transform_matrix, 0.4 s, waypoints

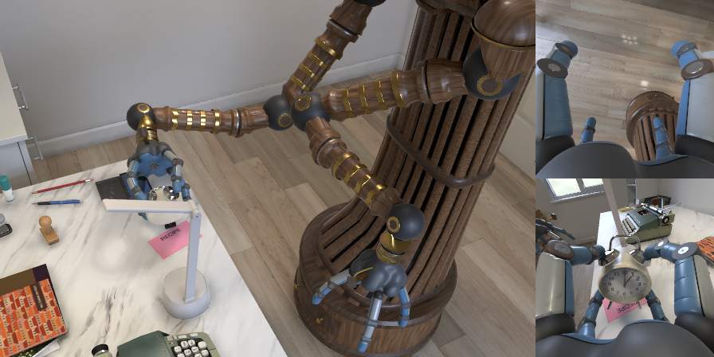R 799 -26 139, 14 97 -21, 57 -25 -78, 106, tips 0 -59 178, 59 1 178, 1 67 178, -67 0 178. L 456 405 18, 26 5 -96, 80 -56 19, 195, tips 0 110 179, 110 0 179, 0 -110 179, -110 0 179. Camera 1069 960 1183, -36 -63 -69, -89 46 6
right matrix: 0.813 0.566 0.138 0.799 0.012 -0.253 0.967 -0.026 0.583 -0.785 -0.212 0.139; gripper: 0.106; thumb: 0.000 -0.059 0.178; index: 0.059 0.001 0.178; middle: 0.001 0.067 0.178; ring: -0.067 0.000 0.178
left matrix: 0.534 0.805 0.259 0.456 0.824 -0.564 0.053 0.405 0.189 0.185 -0.964 0.018; gripper: 0.195; thumb: 0.000 0.110 0.179; index: 0.110 0.000 0.179; middle: 0.000 -0.110 0.179; ring: -0.110 0.000 0.179

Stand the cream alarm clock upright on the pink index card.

right matrix: 0.710 0.704 0.000 0.783 0.026 -0.026 0.999 -0.011 0.703 -0.710 -0.036 0.114; gripper: 0.092; thumb: 0.000 -0.026 0.167; index: 0.012 -0.001 0.159; middle: -0.001 0.017 0.161; ring: -0.018 0.001 0.161
left matrix: 0.534 0.805 0.259 0.456 0.824 -0.563 0.053 0.405 0.189 0.185 -0.964 0.018
